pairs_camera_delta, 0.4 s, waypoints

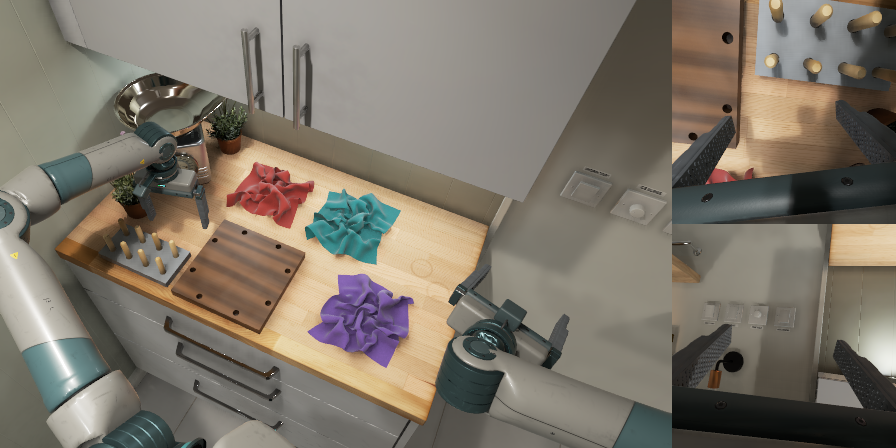R 298 118 804, 53 -23 81, -77 -54 35, 128. L -393 -14 1249, -6 60 80, -99 -16 4, 126. Base. Camera 1092, 6 -61 -79

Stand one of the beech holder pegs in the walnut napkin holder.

R: position x=+0 y=+0 z=+0 rotation rx=+0.1 ry=-0.1 rz=+0.1 | L: position x=+3 y=-4 z=-35 rotation rx=+8.3 ry=-7.0 rz=-8.6 grip=-42 | base forward=+0 left=+0 turn_left=+0.0
